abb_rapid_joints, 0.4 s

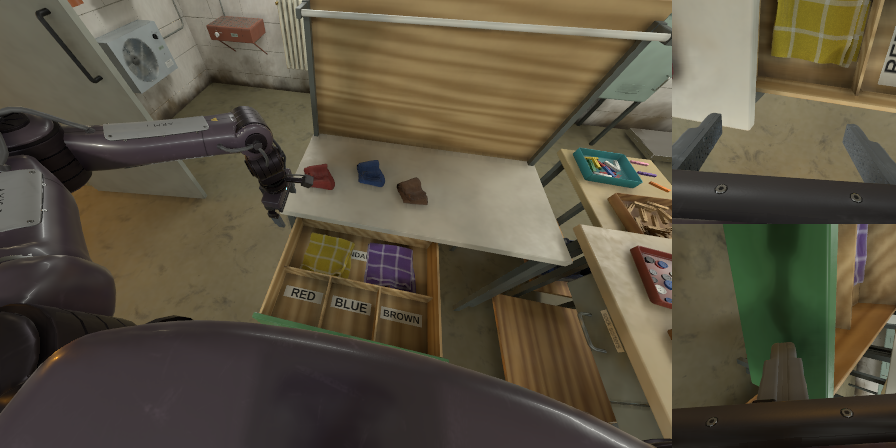R joints -36 45 -67 104 66 -8 -57, 178 -204 738, 79 -1 -62, 62 0 79, 0. L joints 94 52 -106 102 -70 -8 49, 509 246 941, 18 0 -98, -98 0 -18, 109. Torso joints 779. Base. Head 12 56. Camera 123 15 1478, 55 11 -83, 20 -98 0
T_ROB_R: MoveAbsJ [-35.5,45.1,-66.9,103.7,66.4,-7.7,-57.1], vmax, fine, tool0;
T_ROB_R: g_MoveTo 0.0;
T_ROB_L: MoveAbsJ [93.9,52.3,-106.2,102.0,-69.9,-8.2,48.8], vmax, fine, tool0;
T_ROB_L: g_MoveTo 109.3;
Set_torso [779.4];
Set_base [0.0,0.0,0.0];
Set_head [11.5,56.0];

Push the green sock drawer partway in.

T_ROB_R: MoveAbsJ [-33.9,45.6,-65.9,104.6,64.5,-9.6,-57.4], vmax, fine, tool0;
T_ROB_R: g_MoveTo 0.2;
T_ROB_L: MoveAbsJ [93.9,52.2,-106.2,101.8,-69.9,-8.1,48.7], vmax, fine, tool0;
Set_base [0.0,-0.2,0.0];
